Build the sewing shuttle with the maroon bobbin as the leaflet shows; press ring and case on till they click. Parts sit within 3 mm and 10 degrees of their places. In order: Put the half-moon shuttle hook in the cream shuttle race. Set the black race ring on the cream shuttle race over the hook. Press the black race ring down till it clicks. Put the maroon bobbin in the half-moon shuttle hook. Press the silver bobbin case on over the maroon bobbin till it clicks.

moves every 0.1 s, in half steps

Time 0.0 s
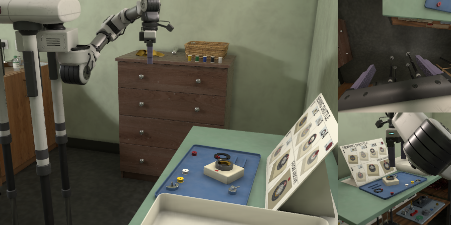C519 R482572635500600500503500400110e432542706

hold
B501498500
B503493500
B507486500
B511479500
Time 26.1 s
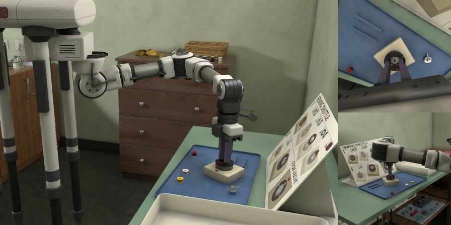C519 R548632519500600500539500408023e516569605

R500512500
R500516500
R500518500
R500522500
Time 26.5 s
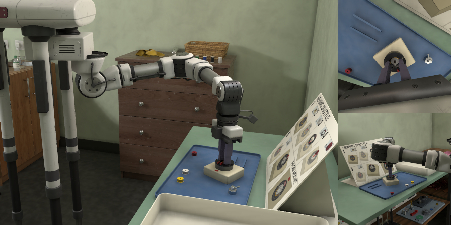C519 R548633519500600500539500408023e516570605

R500528500
R500530500
R500526500499500502500
R500518500
R500508500
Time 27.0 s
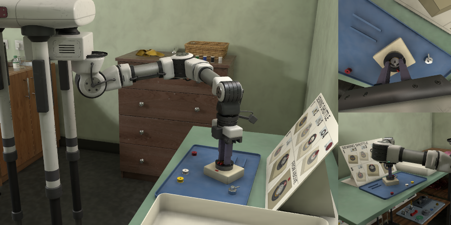C519 R548633519500600500539500408023e516570604

R500498500
R500490500
R500488500
hold
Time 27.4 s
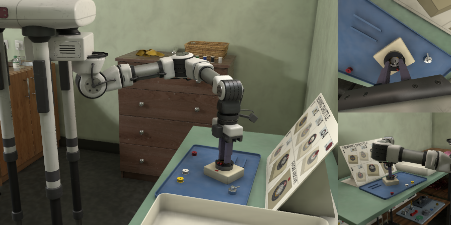C519 R548632519499600499539500408023e516570605

R500498500
hold
hold
R499490504500500500510
R494482511500502500500
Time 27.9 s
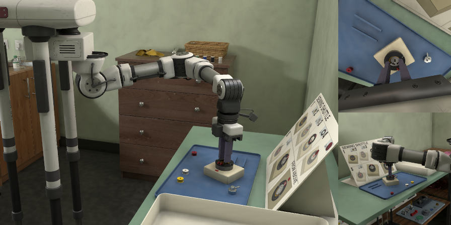C519 R548631520499600499539500408023e516569605

R482484534500508500500
R469492557500516500500
R456498582500530500500
R447500596500542500500
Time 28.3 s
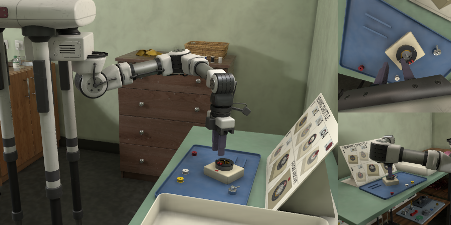C519 R542629530500600499528499404033e512568616

R444504603500550500500
R445504602500550500500
R448510594499548502500
R454516583501542503500
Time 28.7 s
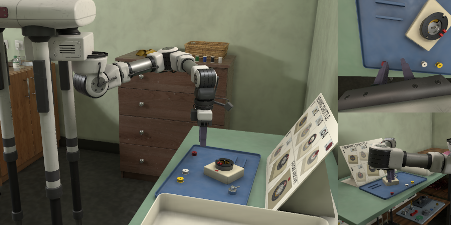C519 R531630550500600499494499400033e501569637

R468530561502532501500
R480542538502520501500
R490538516499510502500
R498526506
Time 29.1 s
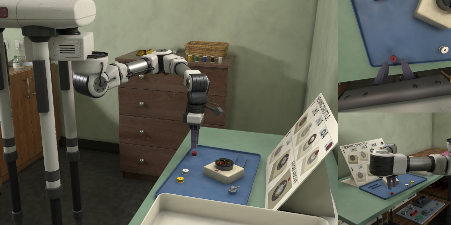C519 R526637559500600499478499403033e495573645

R499512502500500500500
hold
hold
hold
hold
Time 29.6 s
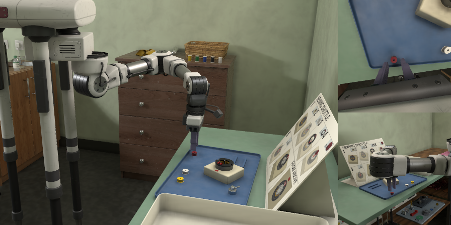C519 R526638559499600499478499403033e495574645

R500508500
R501516503
R501522504
R501522504
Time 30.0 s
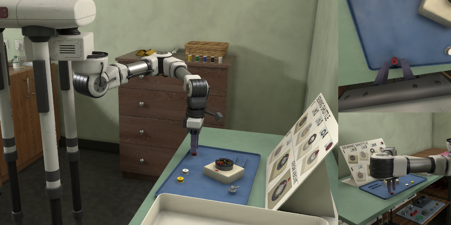C519 R526642560499600499478499403033e495575645

R499518502
R500512500
hold
R500502500
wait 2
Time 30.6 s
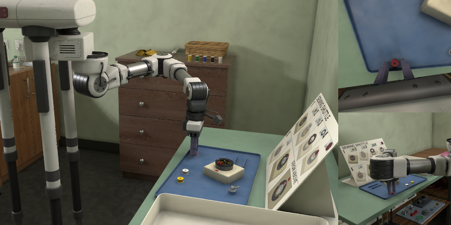C519 R526644560500600499478499403033e495576645

R500500500500500500467
hold
hold
hold
hold
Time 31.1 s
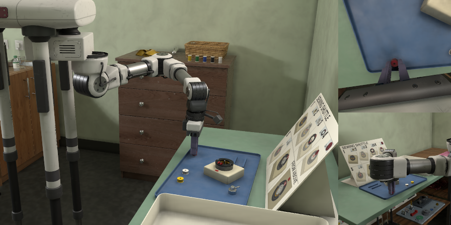C519 R526644560500600499478499403019e495576645

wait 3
R500488500
R501472498500498500500
R503444492500488500500
R509428482502472501500
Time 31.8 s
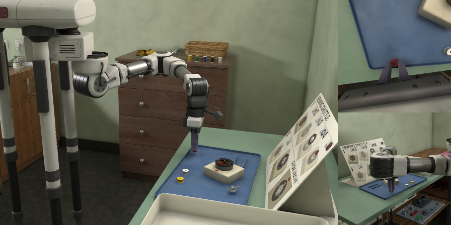C519 R527638560500600499481499402019e494573645

R529436449502450501500
R547458415500434500500
R557478393500426500500
R558484389500424500500
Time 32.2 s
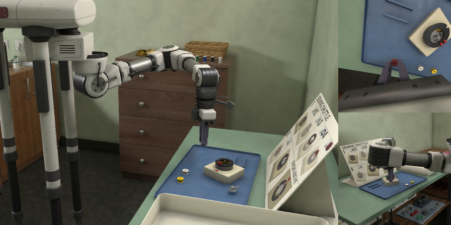C519 R533629548499600500516500401019e504566630

R557488393499426497500
R554490400499432497500
R544498416499448497500
R535506436500466500500
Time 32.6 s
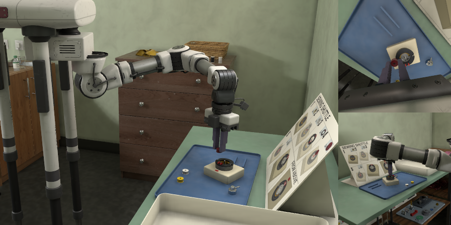C519 R545626525499600500564500423019e513564610

R522514461500484500500
R510518482
R504514495499500497500
hold
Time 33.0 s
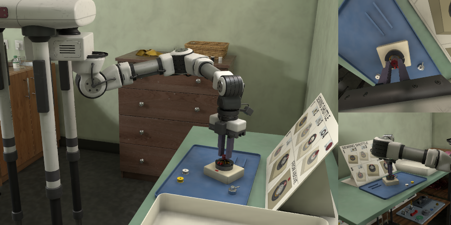C519 R548629519500600500569500428019e515566604

hold
hold
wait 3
R498500499
R497502497501498498500
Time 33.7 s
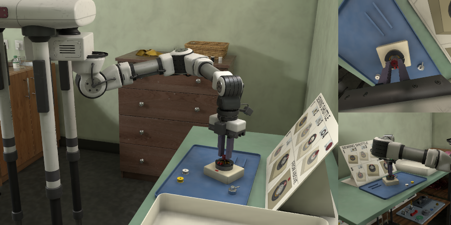C519 R548629519500600499569500428019e515566605

hold
R501504498
R500506500
R500508500
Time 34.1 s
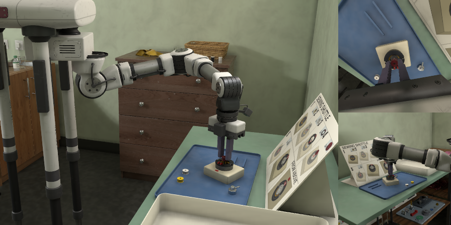C519 R548630519501600500570499428019e516566604

R500508500
R500510500
R500512500
R500512500
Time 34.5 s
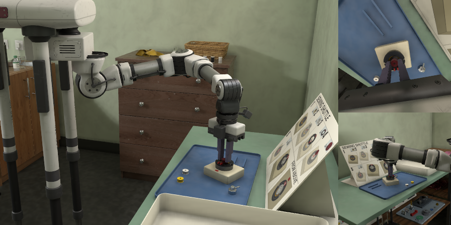C519 R548632519501600500570499428019e516567604

R500510500
R500506500
R500504500
hold
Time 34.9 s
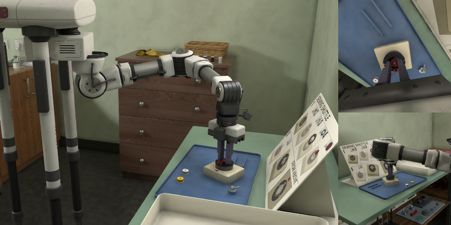C519 R548633519501600500569499428019e516568604

hold
hold
R500500500500500500510
R500500500500500500507
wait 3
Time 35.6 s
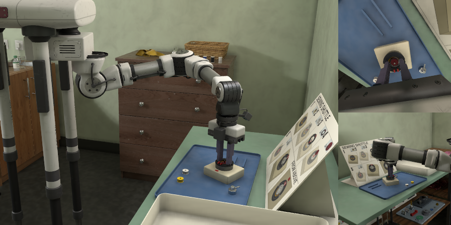C519 R548633519501600500569499428026e516568604

hold
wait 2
R499488496500500500494
R500476487
R505476455500504500500
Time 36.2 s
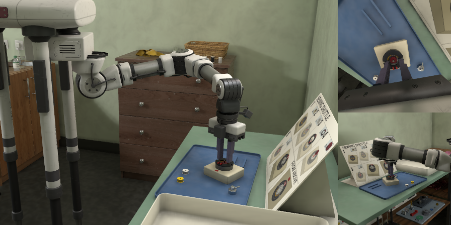C519 R548630517501600500569499428020e516567603

R510486423500508500500
R513496396501512503500
R513504392501512503500
R508522410500510500500
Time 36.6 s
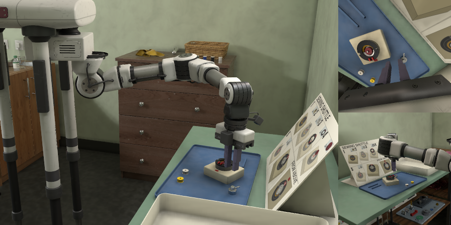C519 R550629500499600500564501423020e519568585

R507536437498506499500
R505536468498504499500
R503528486
R501516498
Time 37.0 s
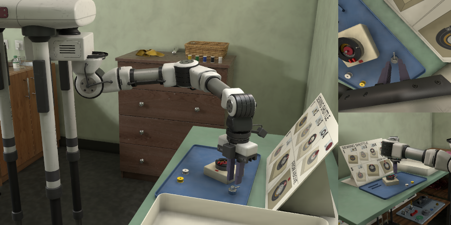C519 R551636491499600500562500421020e519572576

hold
hold
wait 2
R496508499
R494516498
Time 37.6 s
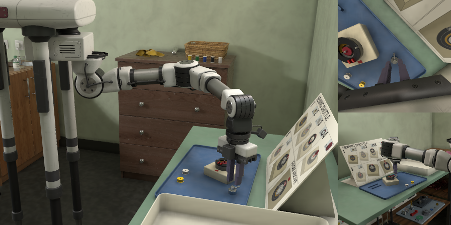C519 R551637491499600500562500421020e519573576

R494524498
R499524497
R498520499
R500514500
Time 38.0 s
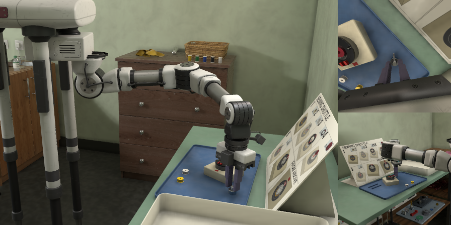C519 R550641491499600500562500421020e519575576

hold
hold
R500504500500500500480
hold
hold
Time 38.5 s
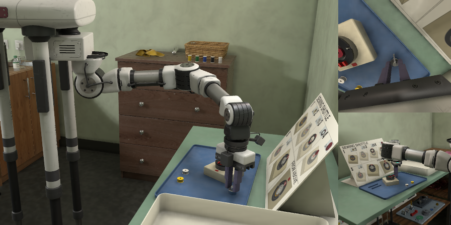C519 R550642491500600499562500421016e519575576

R500504500500500500500
hold
hold
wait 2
R500490500
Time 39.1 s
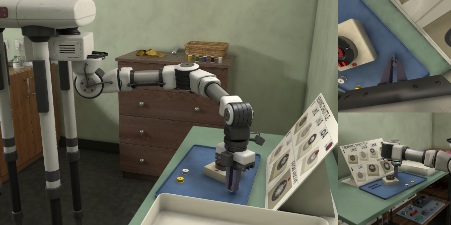C519 R550642491500600499562500421011e519575576

R500474500500496500500
R500456500500472500500
R500450500499444502500
R500452500499420504500
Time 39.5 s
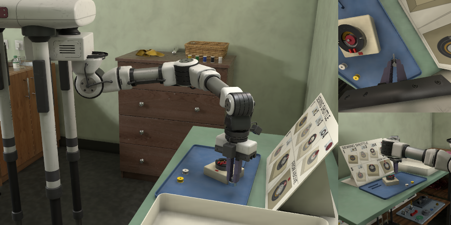C519 R550634491499600499580500440011e519571576

R499460502498406506500
R499466510498402506500
R500470517498402506500
R500478525499400508500
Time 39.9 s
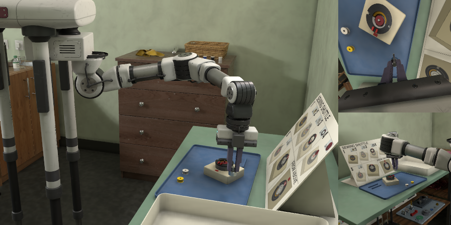C519 R550627493497600496600504504011e518566579

R498484529501400509500
R499492534501400509500
R498496535503402510500
R498500535503402510500
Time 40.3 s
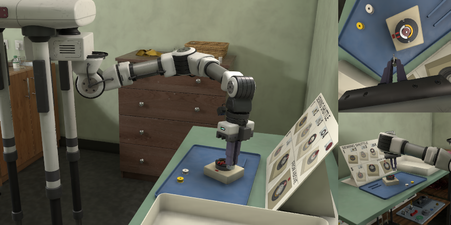C519 R550626499494600494579509561011e517563586

R498500535503402510500
R498500535504400512500
R498498535504400512500
R498500535506402513500
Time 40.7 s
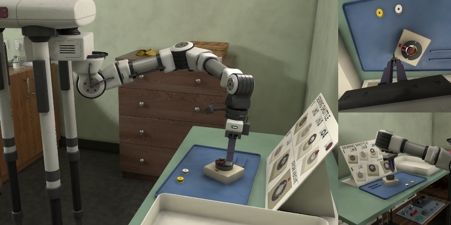C519 R549625506491599491521511597011e516559593

R498500535506402513500
R500500536505402515500
R498498535507402515500
R499500540508406513500e491496537
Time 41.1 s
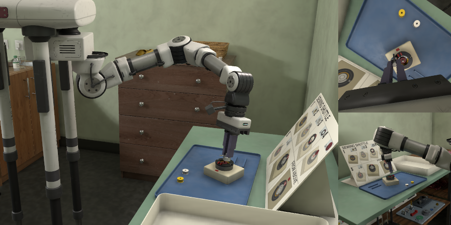C519 R549625514488599488446504584011e513554599

R499504540508416513500e494510542
R499510534506446508500
R499514521502478505500
R499510508
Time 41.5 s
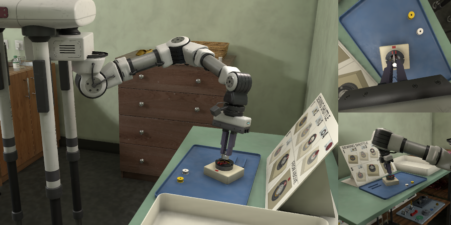C519 R549627520487598487422498563011e512555606

R501504504500500500500
hold
R500500500
hold
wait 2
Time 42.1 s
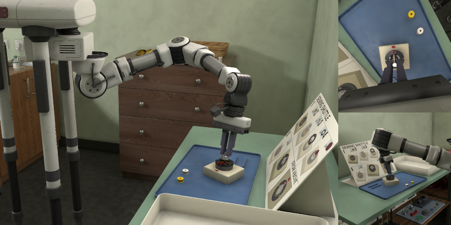C519 R549628520487598487422498563011e512556606

R500506500500498500500
R503512499499496502500
R503514499
R500512500
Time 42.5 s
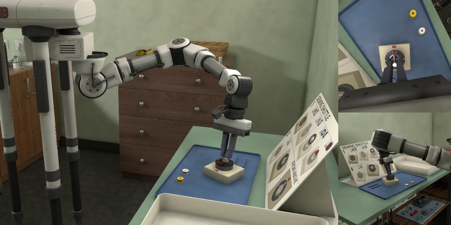C519 R549630520487598487421498561011e513557606

R496508499
R497504497
R498502495
R497500497503500499500
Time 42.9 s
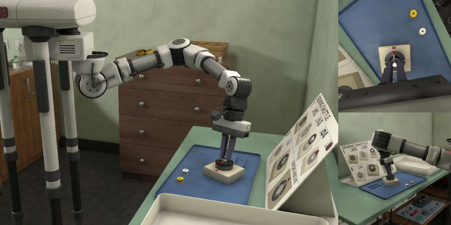C519 R548631520487598487421498562011e513557606

R497500497507500492500
R499500497514500486500
R500500500517500483500e498482480
R501502503516500484500e503500486
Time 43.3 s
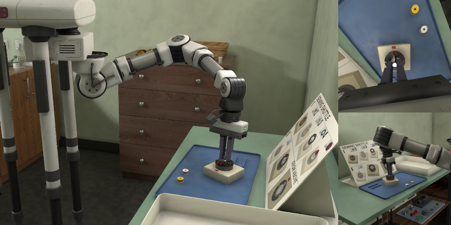C519 R548631519495600495421499561011e513554602

R502504501510500491500
R500506500
R500504500501500498500
hold
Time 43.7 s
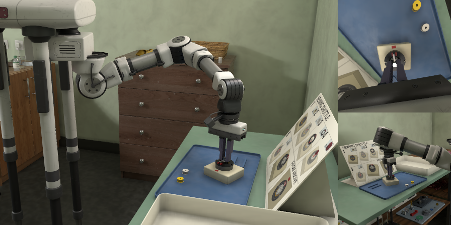C519 R548632519499600499421500561011e513555601

hold
hold
R500504500
R500508500500502500500
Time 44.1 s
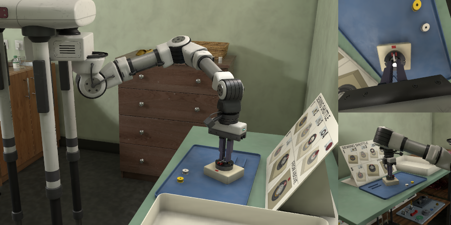C519 R548632519500600499421500561011e513554601

R500512500
R502518501
R500518500
R500522500
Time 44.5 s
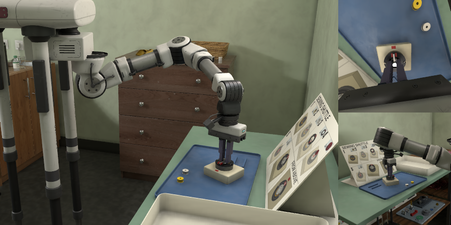C519 R548633519500600499422501562011e513555601

hold
hold
R502512501
R502506501
R502498501
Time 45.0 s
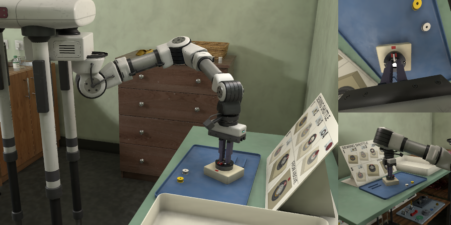C519 R548633519500600499422500562011e513555601

R500494500
R500492500
hold
hold
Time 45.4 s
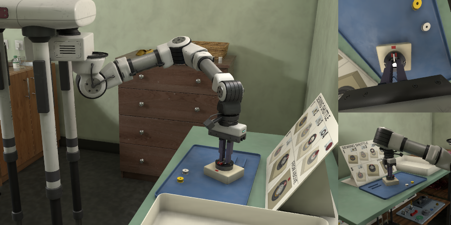C519 R548633519500600499422500562011e513555601

R500494500500500500511
hold
hold
hold
R499496502
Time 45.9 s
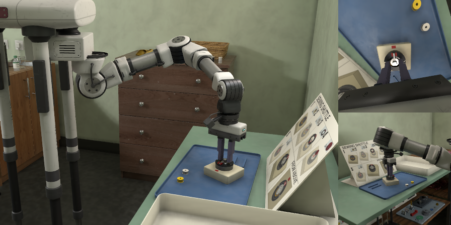C519 R548632519500600499422500562022e513554601

hold
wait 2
R500490500500500500540
R500476500500500500540e499498504
R498452499500500500540e499502510
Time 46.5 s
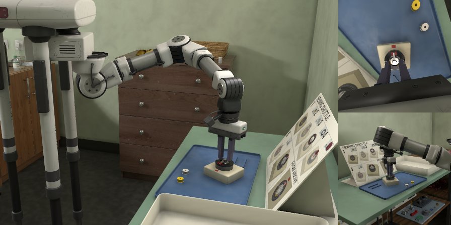C519 R548631520500600499422500562022e513554602

R495434502500500500540e497502514
R484420509500500500540e496504522
R471420515500500500532e490494528
R464434517e490494528
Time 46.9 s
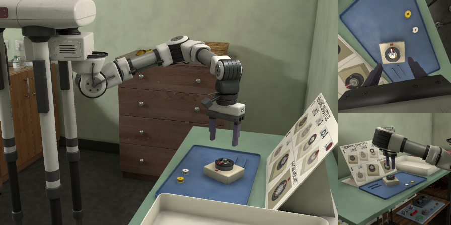C519 R545615521500600499422501562077e512554606

R466450518e493502525
R474468514e497508520
R484482509e496500511
R492492504
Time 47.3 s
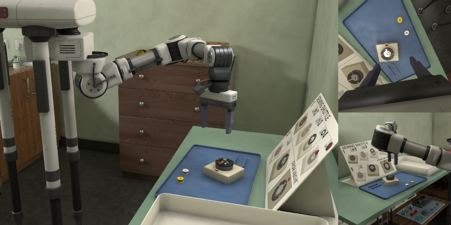C519 R540607524500600499422501562080e510554610

R497498501
hold
hold
hold
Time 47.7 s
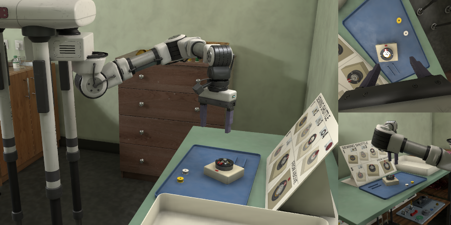C519 R539607524500600499422500562080e510554611

hold
hold
hold
hold
